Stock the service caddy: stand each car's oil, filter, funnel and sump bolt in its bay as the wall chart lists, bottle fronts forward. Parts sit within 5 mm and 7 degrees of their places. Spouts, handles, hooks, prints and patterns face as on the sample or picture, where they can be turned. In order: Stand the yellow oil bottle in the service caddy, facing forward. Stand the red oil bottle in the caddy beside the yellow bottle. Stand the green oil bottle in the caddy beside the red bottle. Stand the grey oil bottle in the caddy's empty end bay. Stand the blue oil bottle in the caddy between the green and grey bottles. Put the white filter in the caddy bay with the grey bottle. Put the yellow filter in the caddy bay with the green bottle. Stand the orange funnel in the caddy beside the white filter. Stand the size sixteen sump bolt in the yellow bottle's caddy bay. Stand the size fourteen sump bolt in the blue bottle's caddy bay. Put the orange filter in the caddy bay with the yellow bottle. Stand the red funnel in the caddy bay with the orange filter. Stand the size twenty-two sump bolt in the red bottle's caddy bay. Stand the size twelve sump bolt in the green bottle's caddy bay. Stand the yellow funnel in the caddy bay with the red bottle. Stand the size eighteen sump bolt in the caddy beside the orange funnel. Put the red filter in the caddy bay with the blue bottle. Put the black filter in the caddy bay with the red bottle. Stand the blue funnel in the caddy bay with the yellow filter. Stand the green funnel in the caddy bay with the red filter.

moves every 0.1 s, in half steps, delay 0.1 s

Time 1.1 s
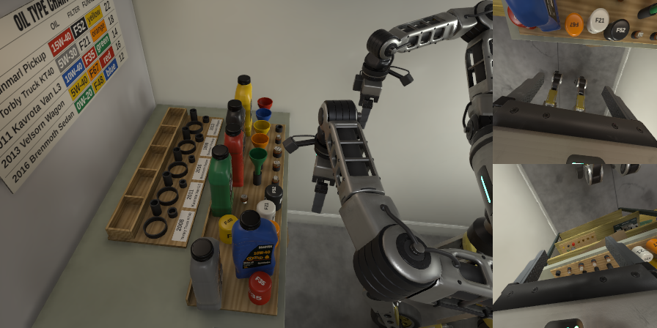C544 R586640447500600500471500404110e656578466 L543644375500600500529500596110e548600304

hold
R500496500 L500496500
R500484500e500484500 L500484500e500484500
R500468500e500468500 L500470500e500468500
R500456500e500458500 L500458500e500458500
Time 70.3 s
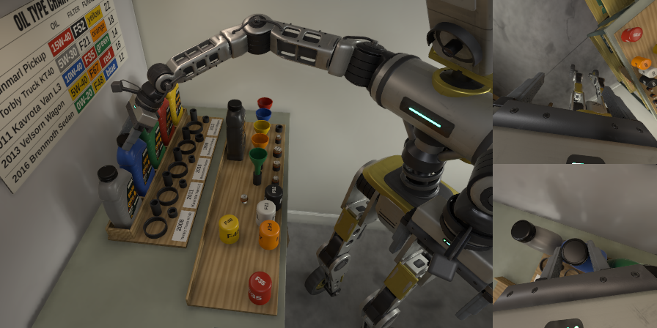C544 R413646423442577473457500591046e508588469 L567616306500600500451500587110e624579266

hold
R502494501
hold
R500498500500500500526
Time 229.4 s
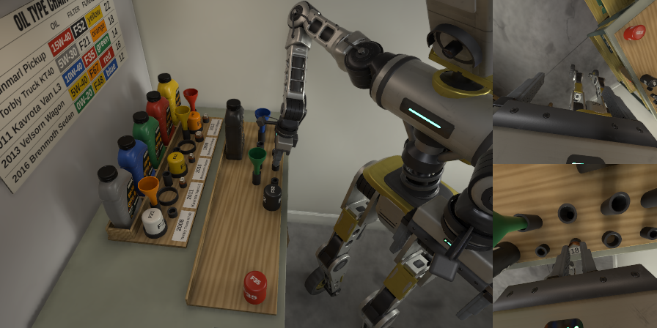C544 R525691452483598501506500600020e546590505 L567616306500600500451500587110e624580266

R501500498500486500500
R501500498500484500500
R501498498498482499500
R501498498498482499500
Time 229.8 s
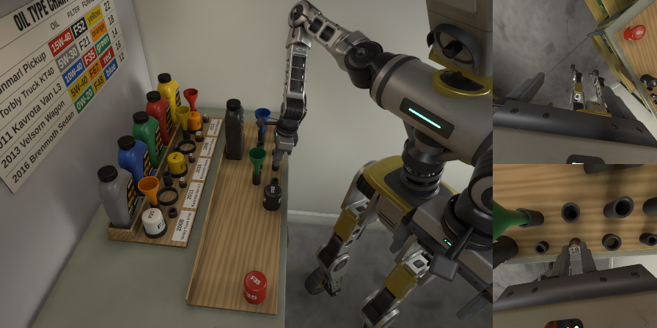C544 R525691452483599500498500600020e546590505 L567616306500600500451500587110e624580266

R501496498500482500500
R501496498500482500500
R501496498499484502500
R501494498499484502500
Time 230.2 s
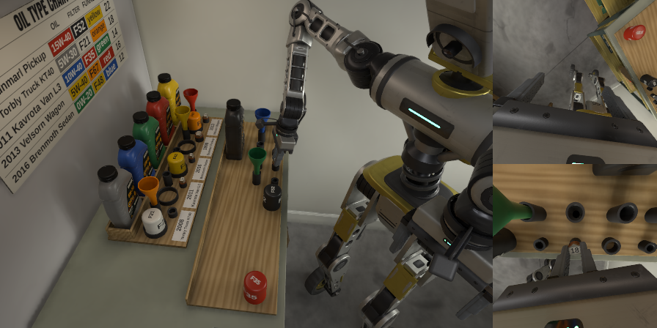C544 R525691452483599498487500599021e547589505 L567616306500600500451500587110e624580266

R499494498500482500500
R499494498500482500500
R501494498499482502500
R501494498499484502500
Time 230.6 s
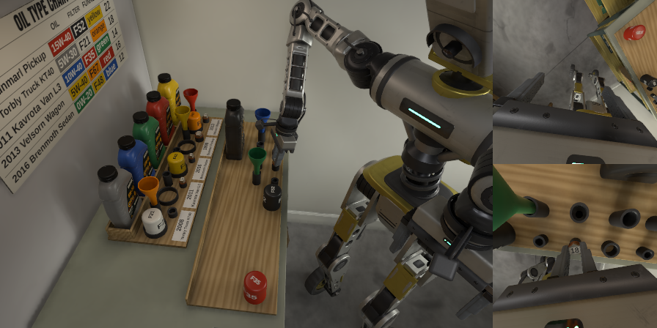C544 R525691452484599497478500598021e547588505 L567616306500600500451500587110e624580266

R501494498500484500500
R499494498500482500500
R501494498498482501500
R501494498498482501500
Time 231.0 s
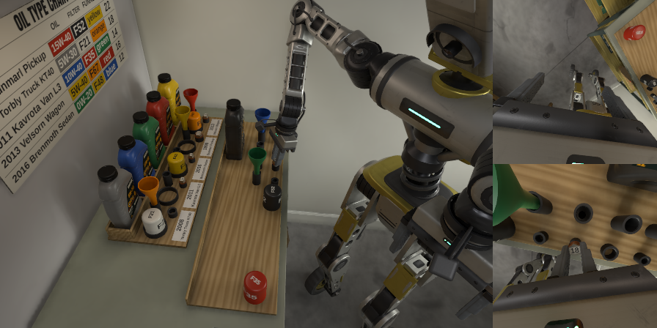C544 R525691452484599495469500595021e547588505 L567616306500600500451500587110e624580266

R501494498499482502500
R501494498500482500500
R501494498500482500500
R501494498500482500500
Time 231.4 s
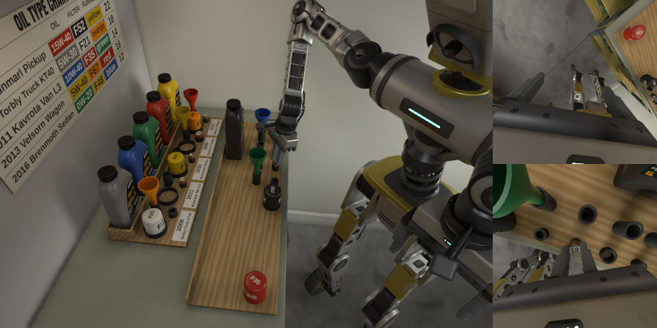C544 R525691451485599493457500590021e548587505 L567616306500600500451500587110e624580266

R501494498498484501500
R501494498498484501500
R501494498500484500500
R501494498500484500500
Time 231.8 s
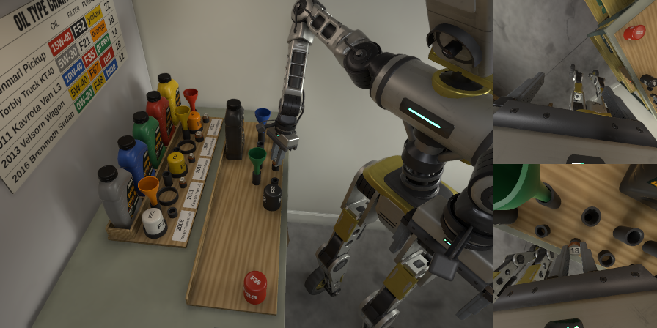C544 R525691451485598491450500586022e548586505 L567616306500600500451500587110e624580266

R501494498500482500500
R501494498500482500500
R501494498499484502500
R502494499498484501500e512496503
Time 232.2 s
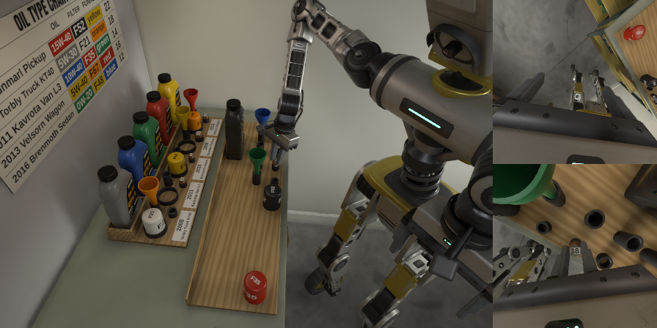C544 R525691451486599490441500581022e548585505 L567616306500600500451500587110e624580266

R502494499498484499500
R502494499500484500500
R501494498500484500500
R502494501500484500500
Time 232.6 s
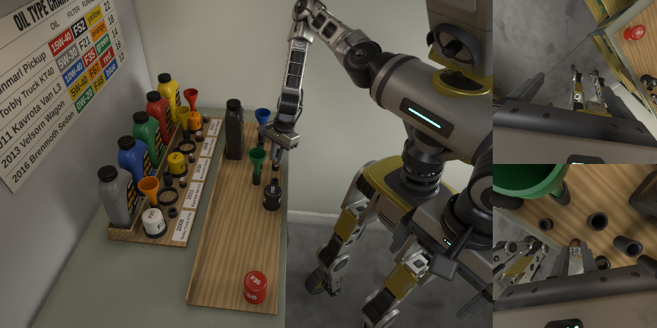C544 R525690451487599488433500574023e549585506 L567616306500600500451500587110e624580266

R502494501500484500500
R502494501500484500500
R500494500500484500500
R500496500500484500500
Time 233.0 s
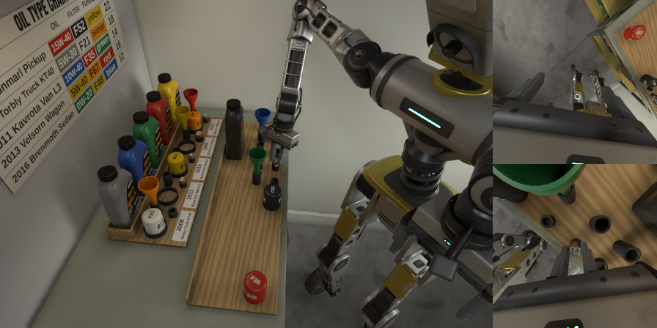C544 R525690451489599487425501567023e549585506 L567616306500600500451500587110e624580266

R502496501499484502500
R502496501499486502500
R502496501500486500500
R502496501500484500500
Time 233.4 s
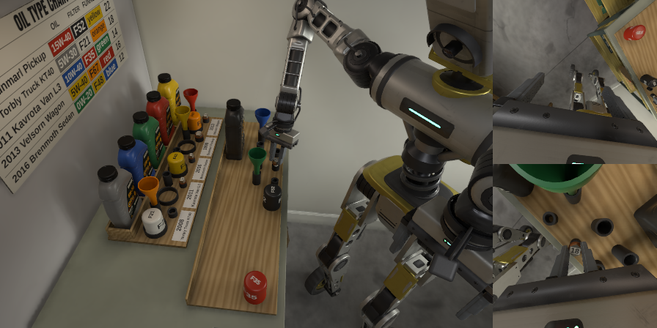C544 R525690451490598486419500559023e549584505 L567616306500600500451500587110e624580266

R502496501500484500500
R500496500500486500500
R500496500500486500500
R500496500500484500500
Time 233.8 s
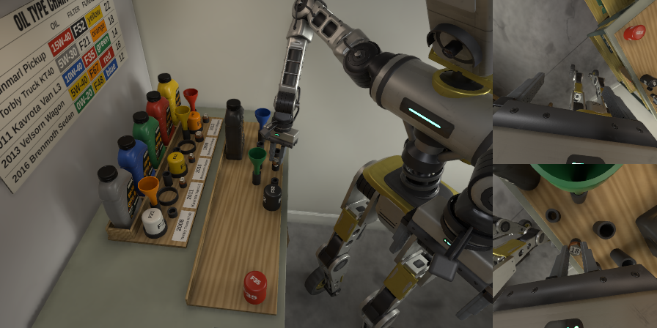C544 R525690451492598484413501549023e548583505 L567616306500600500451500587110e624580266

R500496500500484500500
R500496500500486500500
R500496500499486502500
R500496500499486502500
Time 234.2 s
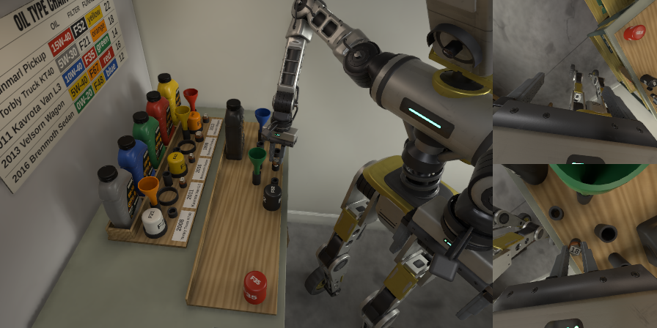C544 R525690451493598483408501539023e548583505 L567616306500600500451500587110e624580266

R500496500502488501500
R500496500502492501500
R500496500500496500500
hold
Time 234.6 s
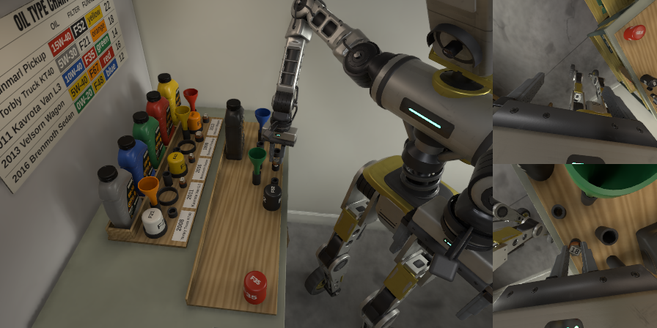C544 R525690451494599484406500534023e548583505 L567616306500600500451500587110e624580266

hold
R500498500500500500510
R502500501500502500508
R502502501500512500500
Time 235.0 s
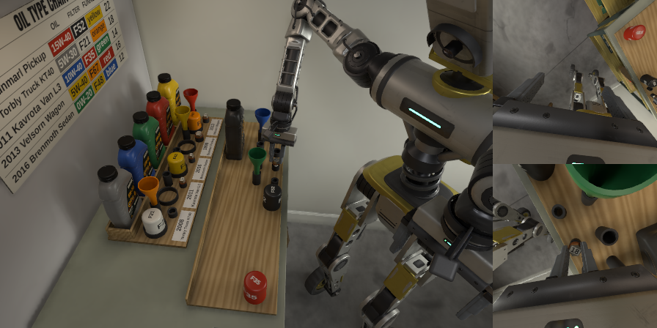C544 R525690451494599484406500533033e548583505 L567616306500600500451500587110e624580266

R501504502500526500500
R499504502500542500500
R500504500500556500500
R500502500500562500500
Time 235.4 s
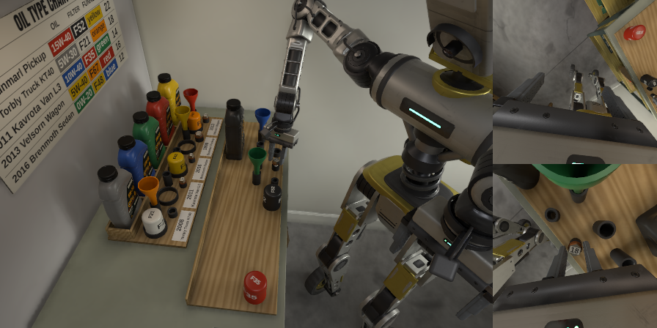C544 R525691451490598485417500556031e548584505 L567616306500600500451500587110e624580266

R500500500501560498500
R500500500501548498500
R500500500500534500500
R500500500500518500500
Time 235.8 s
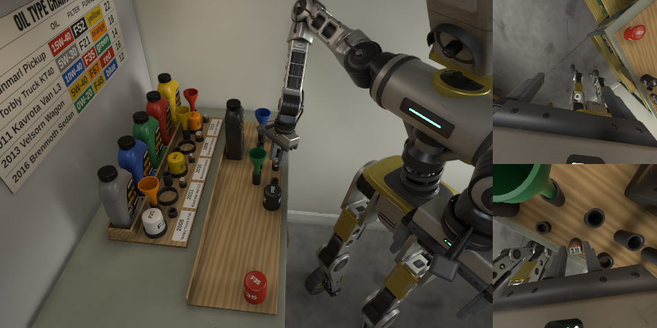C544 R525691451486599491445500584031e548586505 L567616306500600500451500587110e624580266

R502500501500506500500
hold
hold
R500500500500500500469
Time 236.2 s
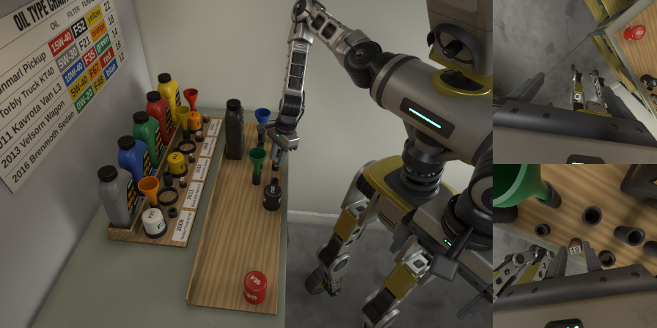C544 R525691451485598491450500587031e548586505 L567616306500600500451500587110e624580266

hold
R500502500
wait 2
R500502500500494500500
R498502499500488500500
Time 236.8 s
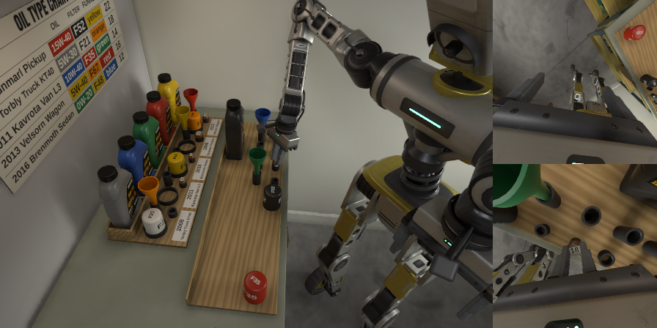C544 R525691452485598491450500587020e548586505 L567616306500600500451500587110e624580266

R500502500500484500500
R500502500500484500500
R500502500500482500500
R500500500500482500500
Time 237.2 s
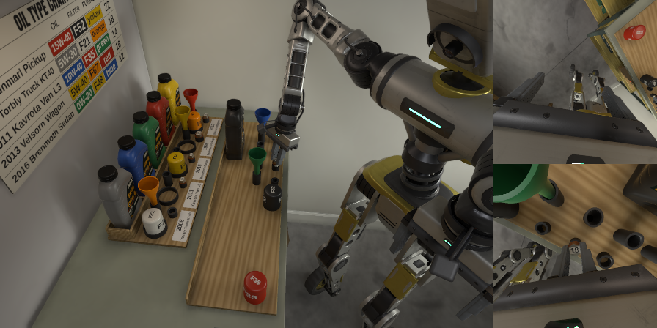C544 R525691451486598490444500583020e548585505 L567616306500600500451500587110e624580266

R500500500500482500500
R500500500500482500500
R500498500500480500500
R500498500500480500500
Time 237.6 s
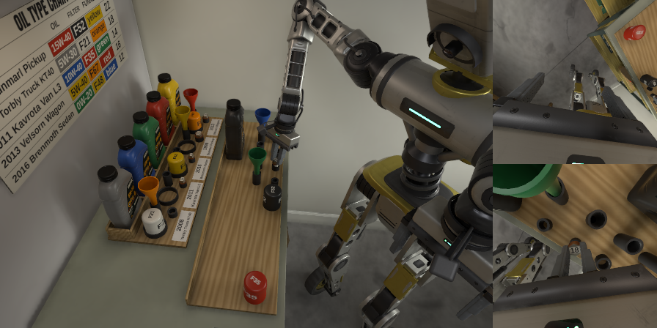C544 R525691451487599489436500577021e548585505 L567616306500600500451500587110e624580266

R500498500500482500500
R500496500500482500500
R500496500499482502500
R500496500499482502500
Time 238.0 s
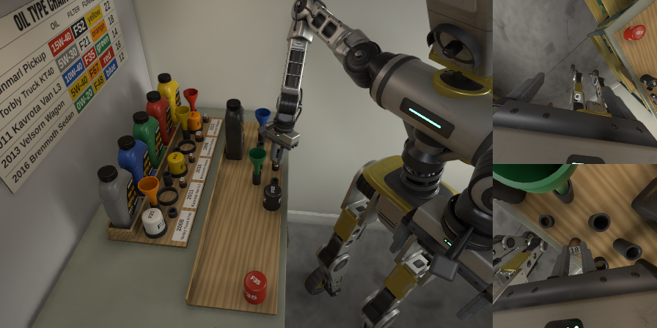C544 R525691451489599487427500568021e548584505 L567616306500600500451500587110e624580266

R500496500500482500500e506498502
R500496500500482500500
R500496500500482500500
R500496500499482502500
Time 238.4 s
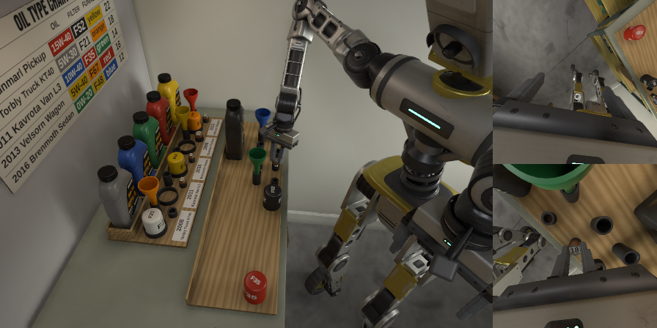C544 R525691451490599486420501560021e549584505 L567616306500600500451500587110e624580266

R500496500499482502500
R500496500500482500500
R500496500500482500500
R500496500500484500500
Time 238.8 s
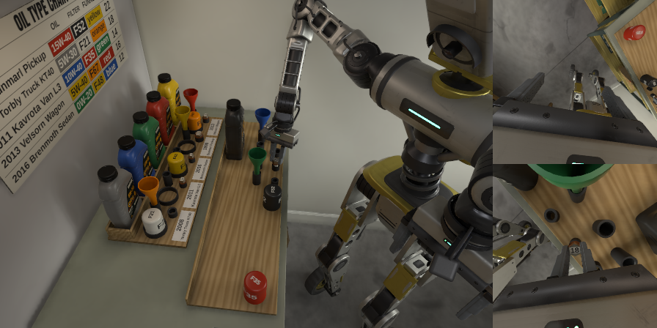C544 R525691451491598485415500552021e549584505 L567616306500600500451500587110e624580266

R500496500500484500500
R500496500501482502500
R500496500501482502500
R500498500500482500500
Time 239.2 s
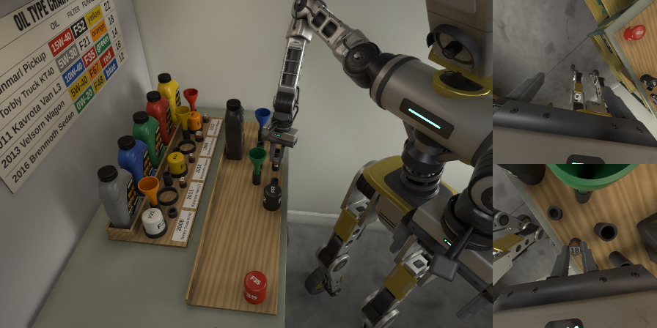C544 R525691451493598484410500543022e548583505 L567616306500600500451500587110e624580266

R500498500500484500500
R500498500500484500500
R500498500500484500500
R499498502500484500500
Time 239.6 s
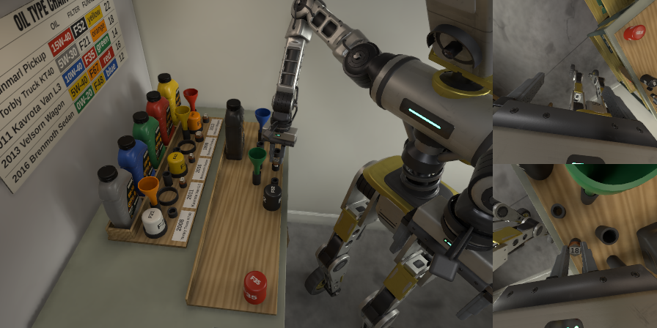C544 R525691451495598483406500533023e548583505 L567616306500600500451500587110e624580266

R499498502500482500500
R499498502501484502500
R500498500501484502500
R499498502500484500500
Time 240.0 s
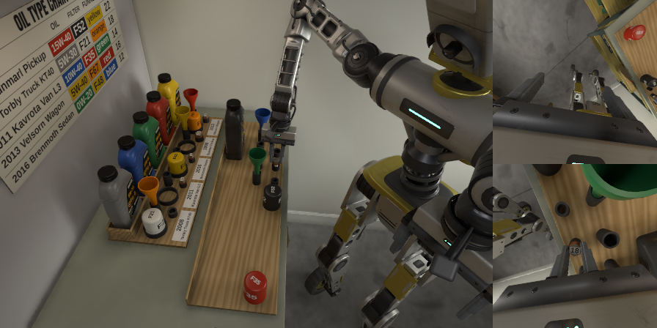C544 R525690451496598483403500523023e547583505 L567616306500600500451500587110e624580266

R499498502500484500500
R499498502500484500500
R500498500500484500500
R500498500499486502500
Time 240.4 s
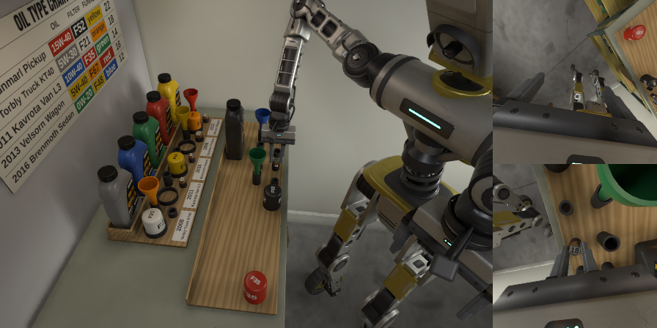C544 R525690451499598482401501512023e547582504 L567616306500600500451500587110e624580266

R500498500499484502500
R500498500502484501500
R500498500502486501500
R500498500500486500500
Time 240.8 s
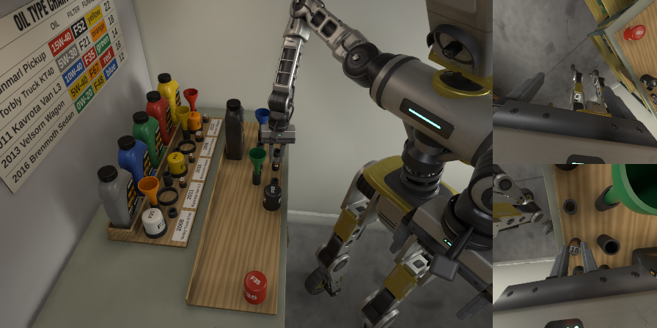C544 R526690451500599483400500501023e546583504 L567616306500600500451500587110e624580266

R500498500500484500500
R500498500500484500500
R500498500500486500500
R500498500500486500500
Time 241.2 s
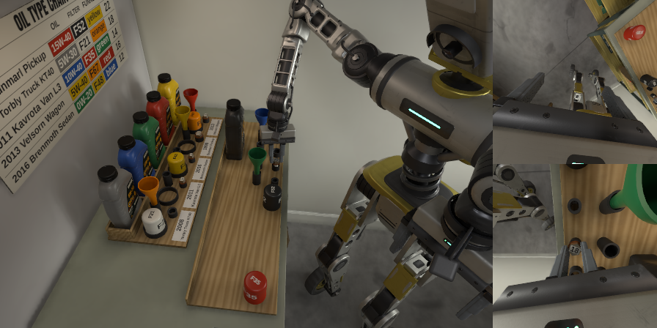C544 R526690451502599483400500491023e546583504 L567616306500600500451500587110e624580266

R500498500500486500500
R500498500500486500500
R500498500500486500500
R500498500499486502500
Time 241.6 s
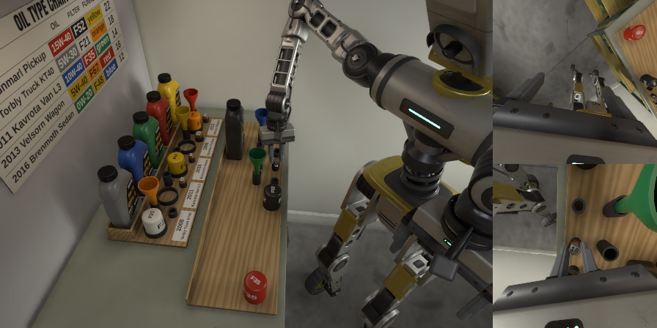C544 R526690451504599484402501479023e545583504 L567616306500600500451500587110e624580266

R500498500499486502500
R500498500500486500500
R500498500500486500500
R501498498498486499500
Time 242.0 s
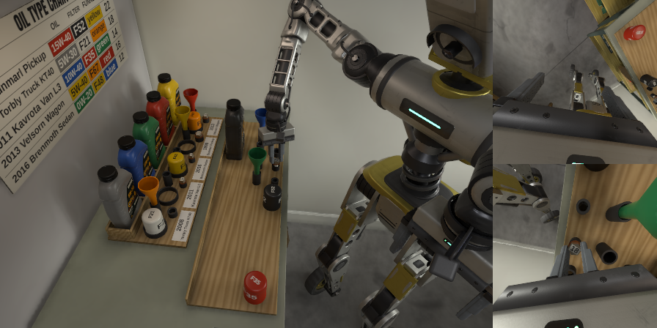C544 R526690451505599484405500469022e545583504 L567616306500600500451500587110e624580266

R500498500500488500500
R500498500500488500500
R500498500500486500500
R500498500500486500500
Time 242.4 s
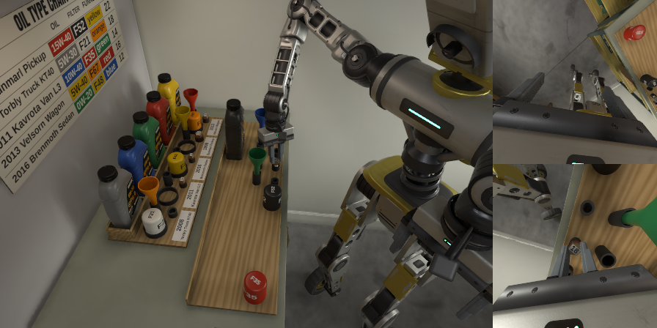C544 R526690451507598484408500460021e545583504 L567616306500600500451500587110e624580266

R500498500500488500500
R500498500500488500500
R500498500500486500500
R500498500500486500500
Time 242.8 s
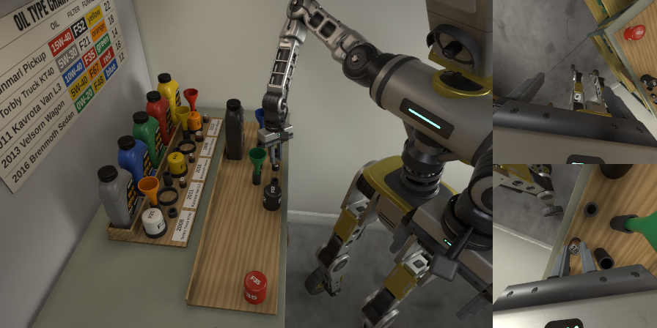C544 R526690451509598485413500450020e544584503 L567616306500600500451500587110e624580266

R500498500500486500500
R500498500500484500500
R500498500500484500500
R500498500500484500500
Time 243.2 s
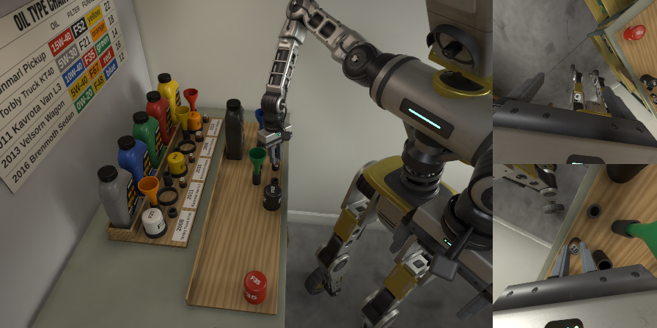C544 R526690451511598486418500442020e544584503 L567616306500600500451500587110e624580266

R500498500500482500500
R500498500499482502500
R500498500499482502500
R500498500500482500500
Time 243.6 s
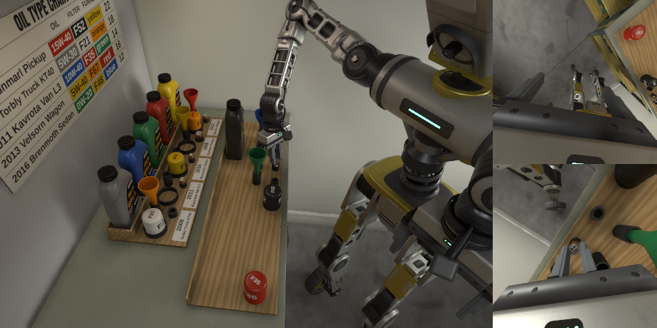C544 R526690452512598487425500434021e543585503 L567616306500600500451500587110e624580266

R500498500500482500500
R500498500500484500500
R502498501500488500500
hold
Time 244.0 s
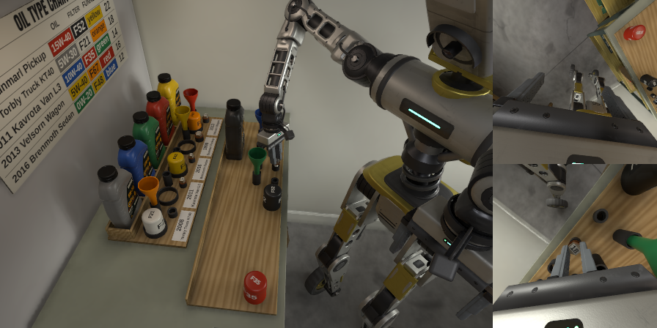C544 R526690452513598488431501427021e543585503 L567616306500600500451500587110e624580266

hold
R500498500500498500511
R500500500
hold
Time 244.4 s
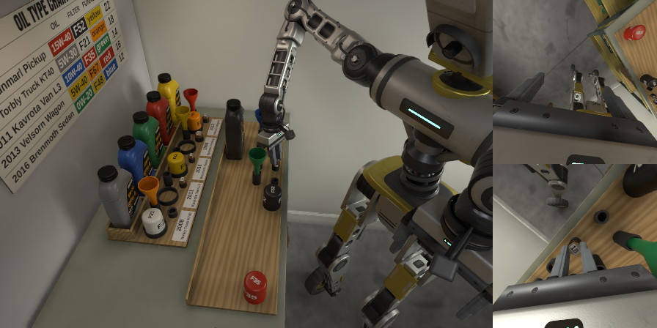C544 R526690451513598489433500426032e543585503 L567616306500600500451500587110e624580266

hold
R502502501500506500500
R502502501500516500500
R500502500500532500500
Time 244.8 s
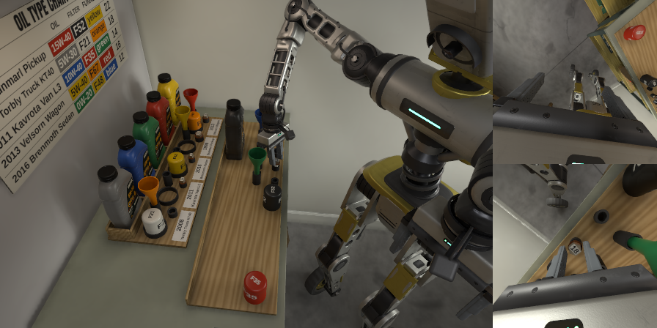C544 R526690452513598488430500428032e543585503 L567616306500600500451500587110e624580266

R498504499500548500500e509498505
R499504498500558500500
R499500498500560500500
R502500501500560500500
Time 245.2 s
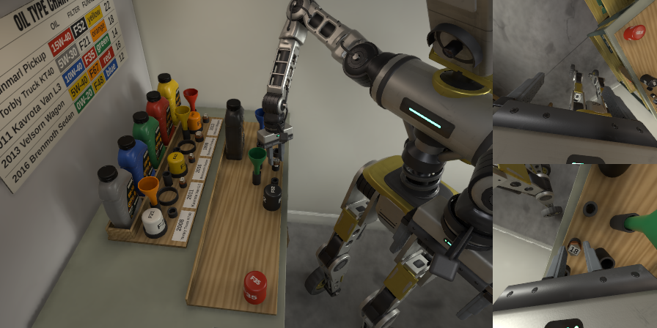C544 R526691451506598484407500464032e545584504 L567616306500600500451500587110e624580266

R500500500500560500500
R500500500500560500500
R498500499500562500500
R498500499501554498500
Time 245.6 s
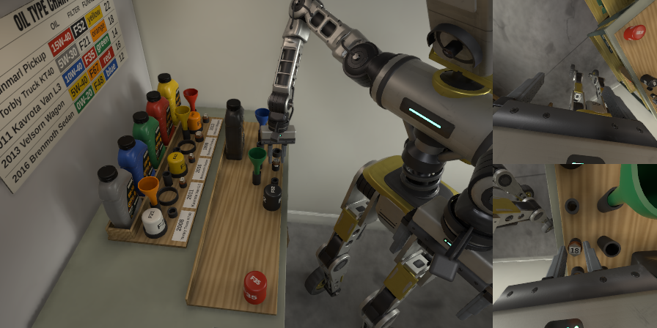C544 R526691451499598483400500504032e546583504 L567616306500600500451500587110e624580266

R500500500501540498500
R500500500500524500500
hold
hold
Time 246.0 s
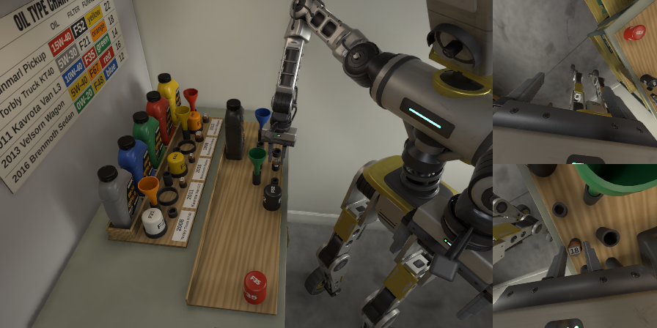C544 R525691451495598483405500530032e547583504 L567616306500600500451500587110e624580266

hold
R500500500500500500469
hold
hold
hold
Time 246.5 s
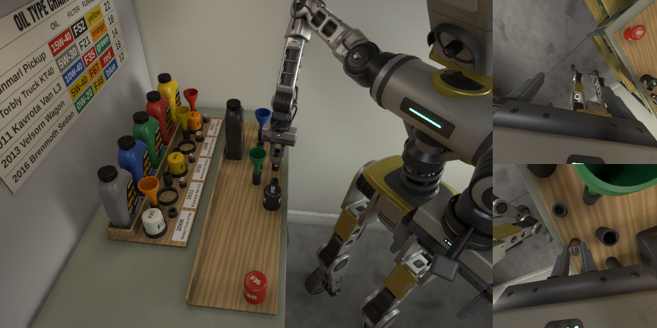C544 R525691451495598484404500530020e547583505 L567616306500600500451500587110e624580266

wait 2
R500502500
R500502500500502500500
R500500500500504500500
R500498500
R500498500500504500500
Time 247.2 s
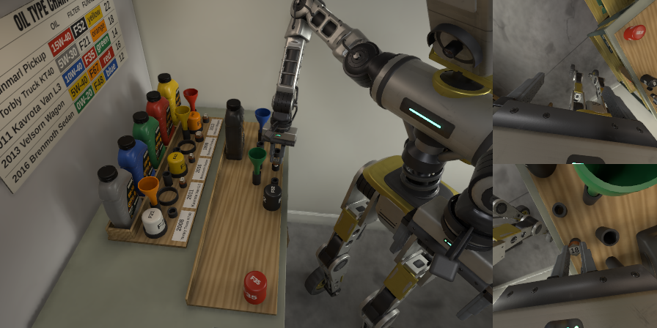C544 R525691451494599484405500530020e547583505 L567616306500600500451500587110e624580266

R500496500500506500500
hold
R500494500501506498500
R500494500500506500500
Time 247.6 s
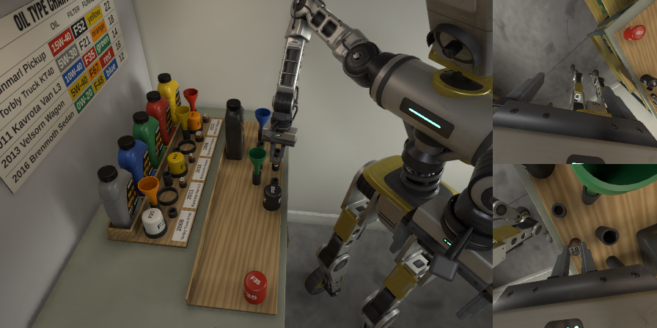C544 R525691451494599484405500532020e547583505 L567616306500600500451500587110e624580266

R500494500500506500500
R500494500500506500500
hold
R500494500500506500500
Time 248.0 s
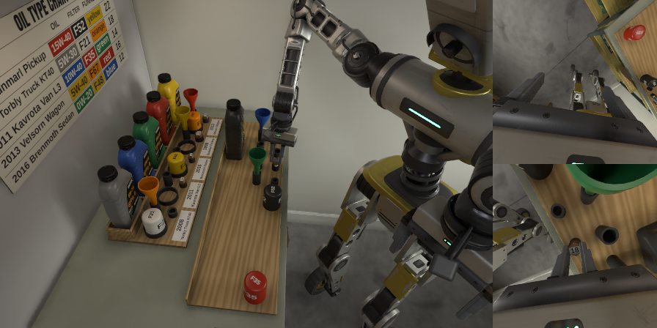C544 R525691451494599484406500535020e547583505 L567616306500600500451500587110e624580266

hold
R500494500500506500500
hold
R500494500500506500500
